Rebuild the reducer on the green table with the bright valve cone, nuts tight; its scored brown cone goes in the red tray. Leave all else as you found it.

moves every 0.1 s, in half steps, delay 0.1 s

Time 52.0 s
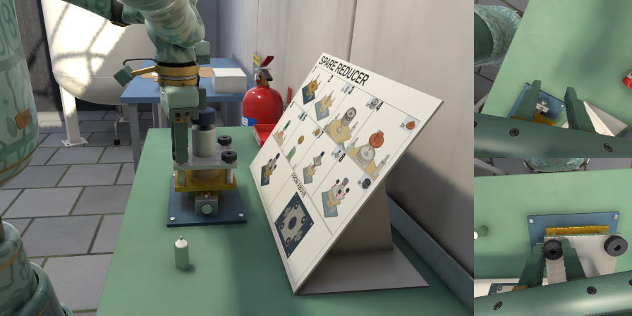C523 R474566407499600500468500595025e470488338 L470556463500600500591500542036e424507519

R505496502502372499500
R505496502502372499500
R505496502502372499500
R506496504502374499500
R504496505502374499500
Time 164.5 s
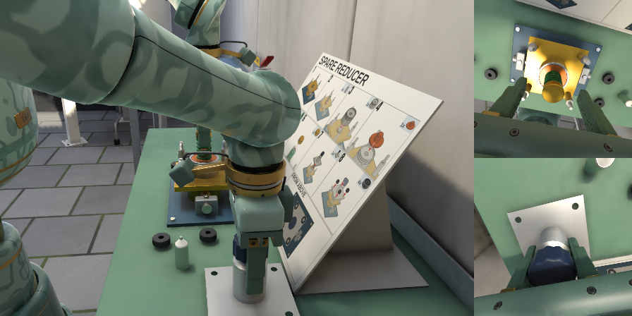C523 R504585351500600500486500599044e458499305 L484563418500600500512500401073e453488480

R497482503 L500570500
R497450503 L498550501
R498410501 L498524501
R492392503500500500500 L498506501500500500460
R476392515 L500498500500500500460
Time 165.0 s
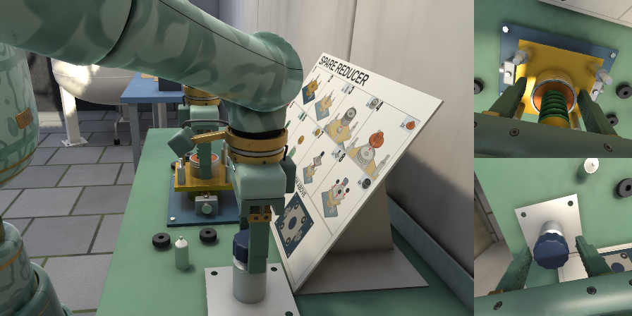C523 R504572352500600500486500599064e458494303 L484577418500600500511500401073e451498478

R454408532 L500498500500500500460
R429448550 L500498500500500500490
R413494560499500503474 L500498500500500500490
R414544557 L500498500500500500490
R431572544
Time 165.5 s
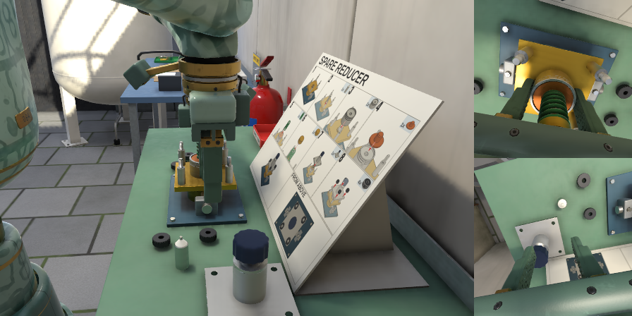C523 R489559362500600500485501599039e457485299 L484577418500600500511500401056e451498478

R458580526
R481568511
R494540502
R498514501
hold
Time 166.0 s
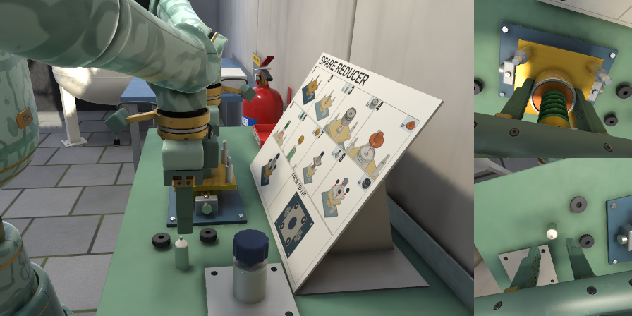C523 R482574367499600500486500599038e458495303 L484577418500600500511500401056e451498478

hold
R491512499 L498478501
R486528497 L498454501
R487538499499500498500 L500436500
R494538500 L500430504
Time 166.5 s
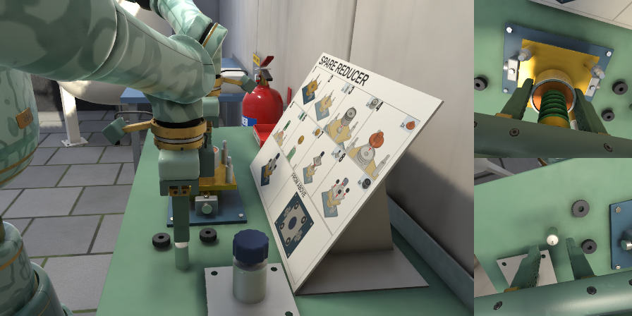C523 R480577367499600500486500599038e457497303 L484573418500600500511500401056e452496479

R497534499 L501430527
R499528498 L502440552
R498516501 L502474576
R499504503500500500462 L503512590
L505534594
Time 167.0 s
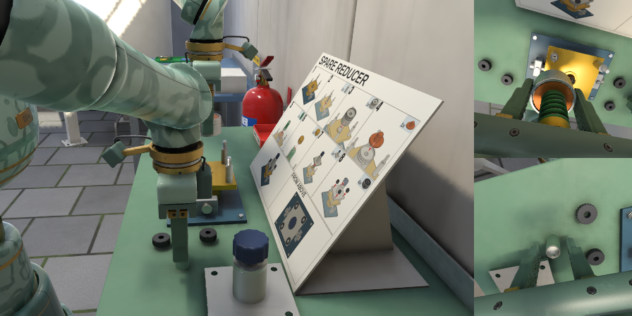C523 R479585367500600500486500599038e457501304 L485560430500600500511500401056e450487489

R500498500 L504542592
L505546588
L503554582
L501564568
L502574551
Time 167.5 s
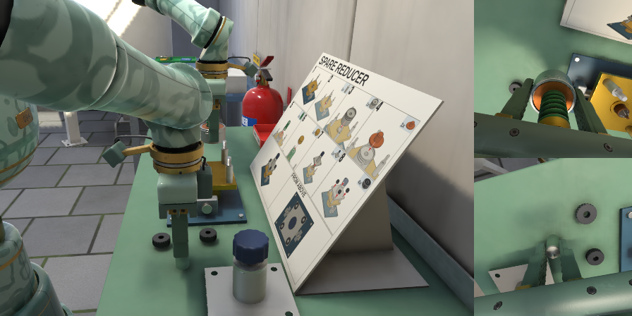C523 R480585367500600500486500599019e457501304 L486574453499600500511500401056e442494503

L500570530
L499560513
L499542503
L499528498
L499512498
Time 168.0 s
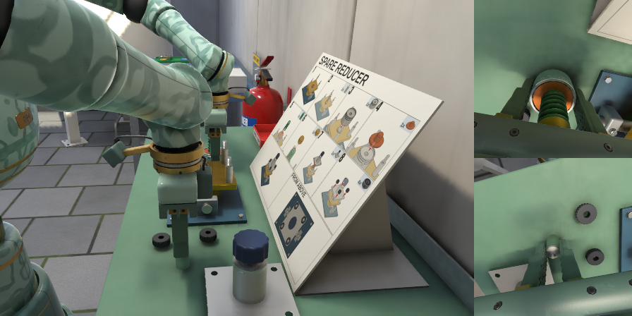C523 R480585367500600500486500599019e457501304 L487590458499600500511500401056e439504503

hold
hold
R500472500 L498502501500500500517
R501442502
R508410504
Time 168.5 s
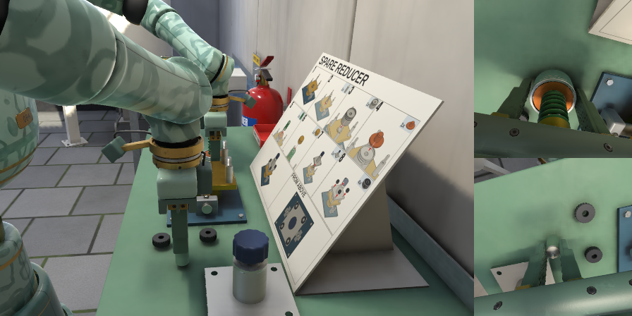C523 R480582367500600500486500599019e457500304 L487591458499600500511500401073e439505503

R515394505 L499494498
R520402508 L499468498
R517426506 L499438498
R512458504 L500406494
R505484502502500499500 L498390484
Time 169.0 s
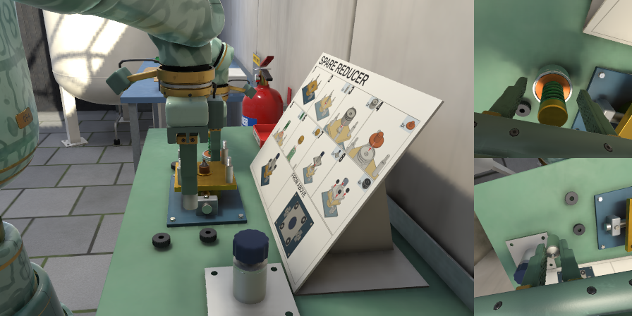C523 R484560368500600499486501599019e458488302 L487583458500600500511500401073e439502505

R500498500 L496394455
L495410423500500500500
L494438396
L493464383500500500465
L492480379
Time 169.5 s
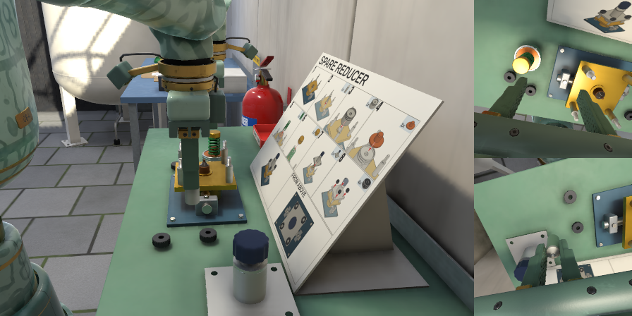C523 R484560368500600500486500599019e458487302 L486561441500600500512500401073e445489501

L492488386
L494504413
L495518444
L497518474
hold
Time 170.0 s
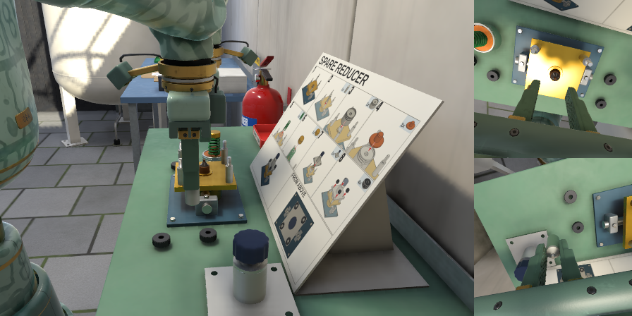C523 R484560368500600500486500599019e458488302 L484562418500600500512500401038e452488481

hold
hold
L498524501
L499550503
L499560503
L498554501
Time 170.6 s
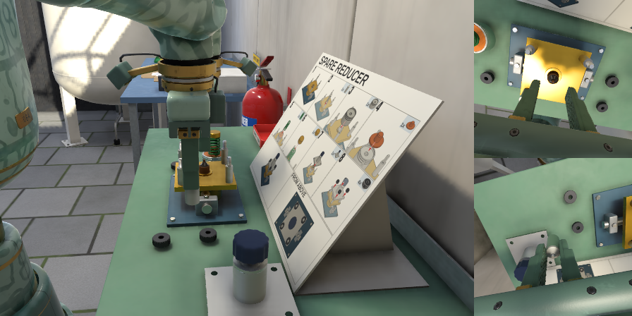C523 R484560368500600500486500599019e458488302 L484565418500600500512500401038e452492480

L497544499
L498532501
L500516500
L500506500500498500500
hold
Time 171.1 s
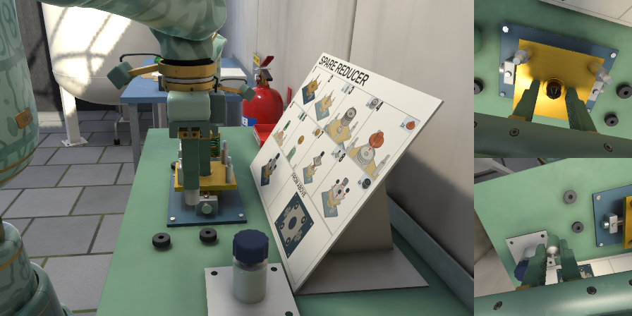C523 R484560368500600500486500599019e458488302 L484577418500600500511500401038e451499478

hold
L498498501500500500462
hold
hold
hold
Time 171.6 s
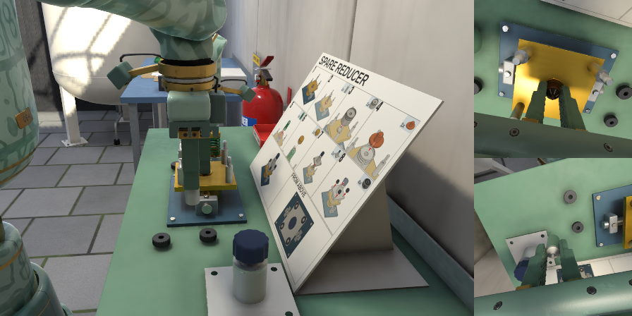C523 R484560368500600500486500599019e458488302 L484577418500600500512500401019e451499478

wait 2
L500476500501500497500
L500454500500500496500
L501436502500500496500
R498498505 L503428508500500496500
R498498530 L514416527500500496500
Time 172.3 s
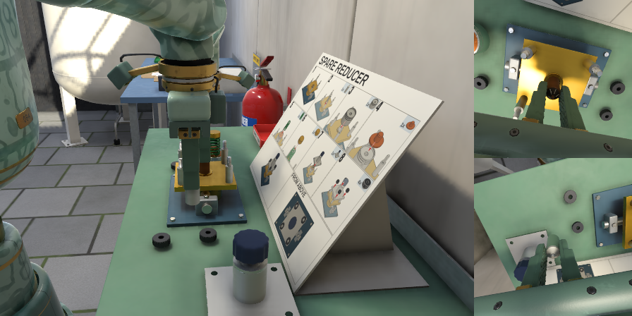C523 R484560368500600500486500599019e458488302 L484570418502600500512500401019e452494480

R499500560 L526416554500500496500
R499500590 L543448587500500496500
R499500607 L550490607502500495500
R500500615 L553520615
R499500613 L555528614502500495500
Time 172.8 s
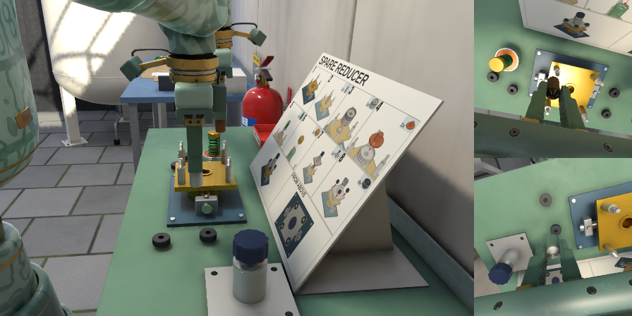C523 R484560382500600500486500599019e465489316 L491555431506600501512500401019e449485492

R498500611 L555530614
R498502610 L553530615502500495500
R499508596 L553530615502500493500
R500516575 L554530612
R499530543 L554530612502500495500
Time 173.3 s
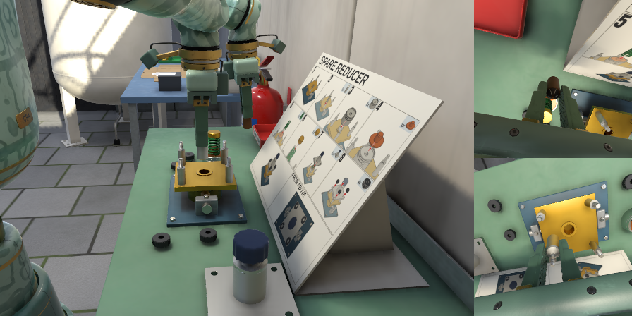C523 R484561413500600500486500599019e469492343 L507563464510599502512501401019e443492502

R499538515 L555528608502500493500
R500526500 L545524592502500493500
R499508498500498500500 L533518571502500495500
L519508540
L507502512501500497500
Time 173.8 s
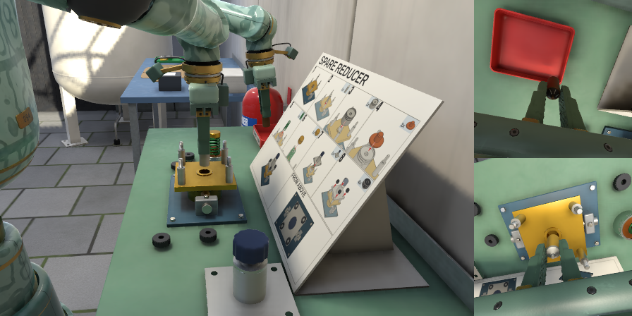C523 R484567419500600500485500599019e468496349 L519570490514599503512501401019e443498501

hold
hold
hold
hold
L501498497
hold
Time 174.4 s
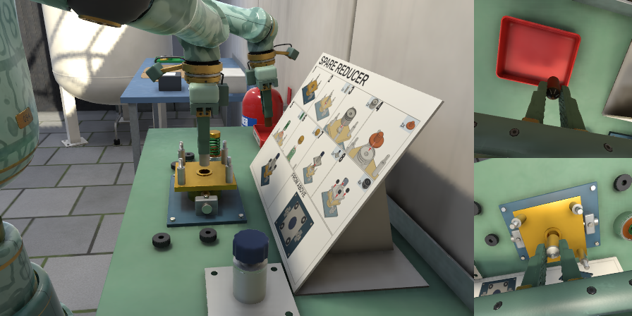C523 R484567419500600500485500599019e468496350 L520571491515599503512501401019e443498500

hold
hold
R500512500 L498522507
R500524500 L496546512
R499532498 L495556510
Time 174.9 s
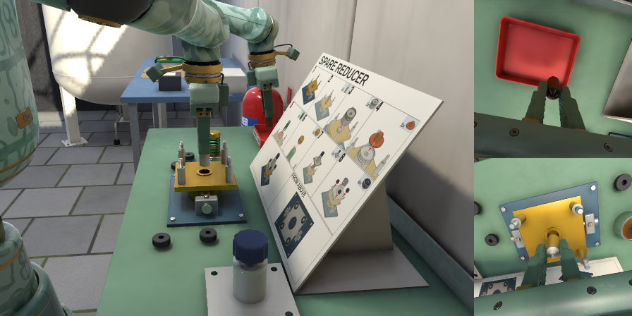C523 R484568419500600500485500599019e468497350 L521572492515599503512501401019e443499499

R497530499 L498548505
R499534498 L498536501
R500532500 L500522500
R500520500 L499512498
R500506500
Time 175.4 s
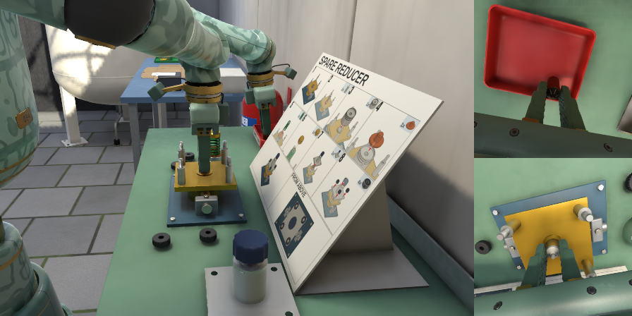C523 R484577419500600500485500599019e467502351 L520584493515599503512501401019e444505494

hold
hold
R499502498500500500519 L500500500500500500519
hold
hold
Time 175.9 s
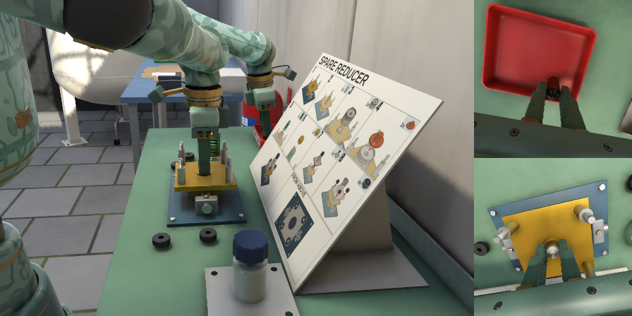C523 R484578419500600500485500599021e466502351 L520584493515599503512501401034e444506494

hold
R498494501 L497494499
R499468498 L495466498499500503500e501476519
R503442490 L490438491498500507500e498458530
R512432457 L465428464499500509500
